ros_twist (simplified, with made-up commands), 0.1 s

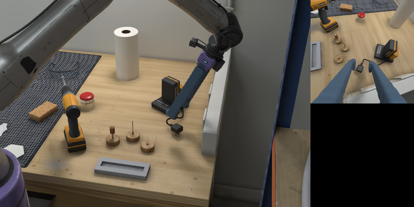R 793 102 133, -13 42 -90, 92 40 5, 60. Camera -70 -1074 1106, 45 70 -55, 84 -54 0

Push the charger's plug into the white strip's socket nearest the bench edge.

twist: {linear: {x: -0.006, y: -0.011, z: -0.083}, angular: {x: 0.12, y: 0.19, z: -0.55}}
gripper: {position: 0.060}
